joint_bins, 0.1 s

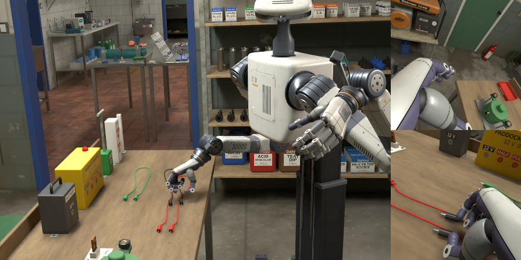R joints -30 8 -6 133 3 -50 37, 382 -161 33, 26 39 -88, 94 -31 14, 13, tips 18 27 106, 17 67 108, 6 43 74, -10 40 66, -21 39 60. L joints -33 48 90 136 79 -87 85, 326 491 427, 73 -44 -52, -46 -88 11, 96, tips 15 12 123, 21 -106 124, 4 -106 125, -13 -107 122, -28 -104 102. Torso joints 788. Base. Camera 949 1422 782, -36 -89 -29, -92 38 -4

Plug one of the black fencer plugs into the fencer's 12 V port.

129 132 124 124 121 130 136 34 128 128 128 128 128 128 128 128 128 128 128 128 128 128 128 128 128 128 128 128 128 129 255 128 128 128 128 128 128 128 128 128 128 128 128 128 128 128 128 128 128 128
